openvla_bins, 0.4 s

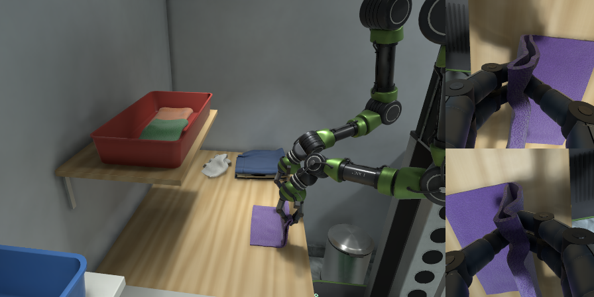R 263 173 1247, -2 90 43, 97 13 -22, 0, tips 0 -11 145, 12 3 147, -12 5 147. L 237 254 1077, -3 91 42, -99 -7 9, 0, tips 0 7 146, 12 -7 147, -12 -7 148. Base. Camera 806, 0 -90 -43

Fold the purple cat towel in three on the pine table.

110 126 130 124 138 105 0 128 128 128 128 128 128 128 128 128 110 126 130 125 139 105 0 128 128 128 128 128 128 128 128 128 128 128 128
